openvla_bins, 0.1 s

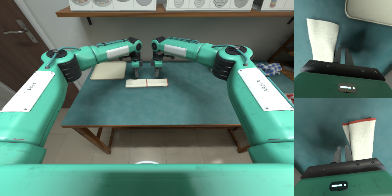R 70 -172 758, 0 66 75, 2 75 -66, 13. L -73 -169 758, 1 66 75, -3 -75 66, 13. Base. Head 0 50. Camera 1286, 0 -64 -77

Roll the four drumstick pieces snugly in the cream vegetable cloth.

128 129 130 128 128 128 31 128 129 130 128 128 128 30 128 128 128 128 128
